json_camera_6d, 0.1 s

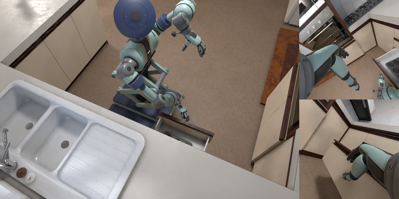R 318 168 1799, 31 90 31, 25 24 -94, 46, tips 15 16 124, 24 78 126, 7 77 126, -10 40 66. L 262 -290 1251, 7 52 85, -89 -35 28, 96, tips 15 12 123, 21 -106 124, 4 -106 125, -13 -107 122. Camera 2034, -7 -52 -85
{"right": {"position": [0.318, 0.168, 1.799], "rotation": [0.919, -0.363, 0.150, 0.248, 0.238, -0.939], "gripper": 0.046, "thumb": [0.015, 0.016, 0.124], "index": [0.024, 0.078, 0.126], "middle": [0.007, 0.077, 0.126], "ring": [-0.010, 0.040, 0.066]}, "left": {"position": [0.262, -0.290, 1.251], "rotation": [-0.444, 0.780, -0.441, -0.894, -0.349, 0.282], "gripper": 0.096, "thumb": [0.015, 0.012, 0.123], "index": [0.021, -0.106, 0.124], "middle": [0.004, -0.106, 0.125], "ring": [-0.013, -0.107, 0.122]}}

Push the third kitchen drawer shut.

{"right": {"position": [0.312, 0.191, 1.803], "rotation": [0.917, -0.370, 0.149, 0.248, 0.235, -0.940], "gripper": 0.046, "thumb": [0.015, 0.016, 0.124], "index": [0.024, 0.077, 0.126], "middle": [0.007, 0.077, 0.126], "ring": [-0.010, 0.040, 0.066]}, "left": {"position": [0.262, -0.290, 1.251], "rotation": [-0.444, 0.780, -0.441, -0.894, -0.349, 0.282], "gripper": 0.096, "thumb": [0.015, 0.012, 0.123], "index": [0.021, -0.106, 0.124], "middle": [0.004, -0.106, 0.125], "ring": [-0.013, -0.107, 0.122]}}
